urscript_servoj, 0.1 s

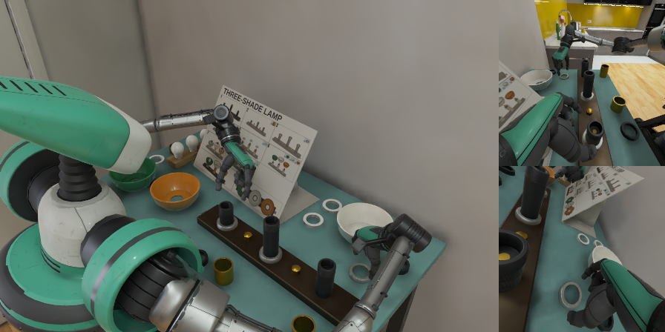R joints 49 57 -25 82 91 -82 -52, 543 -351 45, 0 1 -100, 50 87 0, 45, tips 15 6 124, 15 88 125, 7 44 74, -10 40 66, -21 39 59. L joints 84 36 -72 85 124 -79 -17, 445 19 122, -59 -16 -79, -26 97 0, 45, tips 15 -6 124, 15 -87 126, 6 -44 74, -10 -40 66, -21 -39 60. Torso joints 225. Base. Camera -140 -652 823, 57 59 -57, 71 -70 -1
servoj([0.8496, 0.9935, -0.4288, 1.4266, 1.5949, -1.4339, -0.9052]) # right
rq_move(136) # right
set_thumb([0.015, 0.006, 0.124]) # right
set_index([0.015, 0.088, 0.125]) # right
set_middle([0.007, 0.044, 0.074]) # right
set_ring([-0.010, 0.040, 0.066]) # right
set_little([-0.021, 0.039, 0.059]) # right
servoj([1.4634, 0.6279, -1.2507, 1.4906, 2.1670, -1.3702, -0.2922]) # left
rq_move(137) # left
set_thumb([0.015, -0.006, 0.124]) # left
set_index([0.015, -0.087, 0.126]) # left
set_middle([0.006, -0.044, 0.074]) # left
set_ring([-0.010, -0.040, 0.066]) # left
set_little([-0.021, -0.039, 0.060]) # left
set_torso([0.225])
set_base([0.000, 0.000, 0.0000])

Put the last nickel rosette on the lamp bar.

servoj([0.8168, 0.9840, -0.4324, 1.4213, 1.5862, -1.4017, -0.9238]) # right
set_ring([-0.010, 0.041, 0.066]) # right
set_little([-0.022, 0.039, 0.059]) # right
rq_move(136) # left
set_thumb([0.016, -0.006, 0.124]) # left
set_index([0.015, -0.088, 0.126]) # left
set_little([-0.021, -0.040, 0.059]) # left
set_base([0.000, 0.000, -0.0001])
